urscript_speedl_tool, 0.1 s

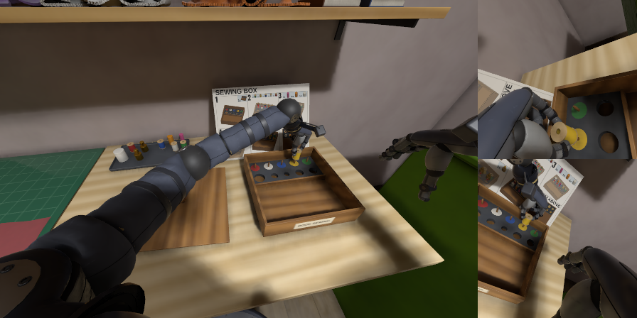R 363 273 257, 0 100 0, 0 0 100, 96, tips 15 -12 123, 21 106 124, 4 106 125, -13 107 122, -28 104 102. L 232 422 517, -1 100 0, -76 0 -64, 13, tips 15 -28 124, 15 -66 125, 6 -45 63, -10 -43 56, -22 -42 51. Base. Head 20 42. Camera 1310, 0 67 74, 100 0 0

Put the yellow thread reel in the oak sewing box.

speedl(in_tool([0.000, 0.000, 0.000, 0.00, 0.00, 0.00]), a=5) # right
rq_move(0) # right
set_thumb([0.000, 0.000, 0.000]) # right
set_index([0.000, 0.000, 0.000]) # right
set_middle([0.000, 0.000, 0.000]) # right
set_ring([0.000, 0.000, 0.000]) # right
set_little([0.000, 0.000, 0.000]) # right
speedl(in_tool([0.001, -0.001, 0.011, 0.00, 0.00, 0.00]), a=5) # left
rq_move(255) # left
set_thumb([0.000, 0.000, 0.000]) # left
set_index([0.000, 0.000, 0.000]) # left
set_middle([0.000, 0.000, 0.000]) # left
set_ring([0.000, 0.000, 0.000]) # left
set_little([0.000, 0.000, 0.000]) # left
set_base([0.000, 0.000, 0.00])
set_head([0.00, 0.00])
